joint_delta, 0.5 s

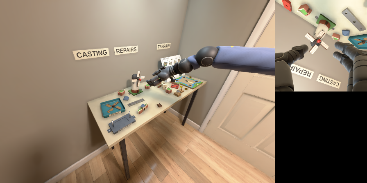R joints 120 58 -108 125 -36 -9 1, 799 -126 225, 64 55 -54, -77 52 -37, 70, tips 0 -47 176, 15 45 178, -15 46 178. Torso joints 490. Base. Head -1 31. Camera 145 -7 508, 85 -1 -53, -1 -100 0

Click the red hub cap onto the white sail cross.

R500497500500499499502501t500500500i500500500m500500500 B500500500
